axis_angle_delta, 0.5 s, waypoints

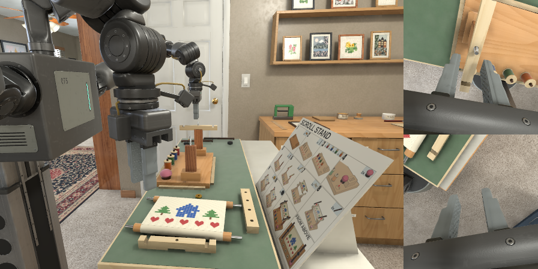R 409 -386 235, -1 0 -100, 68 -73 -1, 30. L 523 299 229, 1 0 -100, -12 -99 0, 28. Base. Camera 490 -741 399, 5 97 -24, 100 -6 -1

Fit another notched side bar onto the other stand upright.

right position: 3.1 5.7 -10.8; rotation: 0.00 -0.01 -1.00 35.2
left position: -12.0 9.9 3.5; rotation: 0.01 0.04 1.00 6.9
base: 0.0 0.0 0.0
